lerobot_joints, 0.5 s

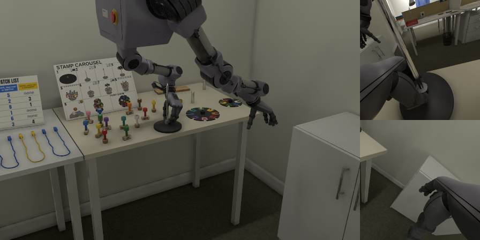R joints 33 -16 36 152 35 -157, 604 17 890, 0 0 -100, 100 0 0, 96, tips 15 -12 123, 26 105 124, 5 106 125, -16 106 122, -40 102 103. L joints 9 23 60 62 -91 -90, 311 359 842, -33 -8 -94, -20 98 -1, 21, tips 16 -28 124, 22 -65 125, 5 -64 125, -12 -43 56, -28 -40 51. Torso joints 668. Base. Camera -495 -1166 1608, 45 79 -41, 87 -49 1
{"right_j1.pos": 33.3, "right_j2.pos": -15.8, "right_j3.pos": 35.7, "right_j4.pos": 151.7, "right_j5.pos": 35.1, "right_j6.pos": -157.3, "right_grip.pos": 100, "right_thumb_x.pos": 15.0, "right_thumb_y.pos": -12.0, "right_thumb_z.pos": 123.1, "right_index_x.pos": 25.9, "right_index_y.pos": 105.4, "right_index_z.pos": 124.4, "right_middle_x.pos": 5.0, "right_middle_y.pos": 106.3, "right_middle_z.pos": 125.3, "right_ring_x.pos": -16.1, "right_ring_y.pos": 106.2, "right_ring_z.pos": 121.7, "right_little_x.pos": -39.7, "right_little_y.pos": 102.0, "right_little_z.pos": 103.2, "left_j1.pos": 8.8, "left_j2.pos": 23.4, "left_j3.pos": 59.5, "left_j4.pos": 61.7, "left_j5.pos": -91.0, "left_j6.pos": -90.0, "left_grip.pos": 22, "left_thumb_x.pos": 16.0, "left_thumb_y.pos": -28.3, "left_thumb_z.pos": 123.8, "left_index_x.pos": 22.1, "left_index_y.pos": -65.2, "left_index_z.pos": 125.3, "left_middle_x.pos": 5.0, "left_middle_y.pos": -63.9, "left_middle_z.pos": 125.0, "left_ring_x.pos": -11.8, "left_ring_y.pos": -43.0, "left_ring_z.pos": 55.8, "left_little_x.pos": -27.8, "left_little_y.pos": -40.2, "left_little_z.pos": 50.5, "t1.pos": 667.8, "forward.pos": 0.0, "left.pos": 0.0, "turn_left.pos": 0.0}

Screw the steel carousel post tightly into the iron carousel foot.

{"right_j1.pos": 33.4, "right_j2.pos": -15.8, "right_j3.pos": 35.6, "right_j4.pos": 151.8, "right_j5.pos": 35.1, "right_j6.pos": -157.3, "right_grip.pos": 100, "right_thumb_x.pos": 15.0, "right_thumb_y.pos": -12.0, "right_thumb_z.pos": 123.1, "right_index_x.pos": 25.9, "right_index_y.pos": 105.4, "right_index_z.pos": 124.4, "right_middle_x.pos": 5.0, "right_middle_y.pos": 106.3, "right_middle_z.pos": 125.3, "right_ring_x.pos": -16.1, "right_ring_y.pos": 106.2, "right_ring_z.pos": 121.8, "right_little_x.pos": -39.7, "right_little_y.pos": 102.0, "right_little_z.pos": 103.2, "left_j1.pos": 18.7, "left_j2.pos": 15.0, "left_j3.pos": 48.1, "left_j4.pos": 37.6, "left_j5.pos": -103.4, "left_j6.pos": -115.1, "left_grip.pos": 21, "left_thumb_x.pos": 16.1, "left_thumb_y.pos": -27.3, "left_thumb_z.pos": 123.8, "left_index_x.pos": 22.1, "left_index_y.pos": -66.3, "left_index_z.pos": 125.3, "left_middle_x.pos": 5.0, "left_middle_y.pos": -65.0, "left_middle_z.pos": 125.1, "left_ring_x.pos": -11.6, "left_ring_y.pos": -43.6, "left_ring_z.pos": 55.4, "left_little_x.pos": -27.5, "left_little_y.pos": -39.9, "left_little_z.pos": 50.7, "t1.pos": 667.7, "forward.pos": 0.1, "left.pos": 0.0, "turn_left.pos": 0.0}
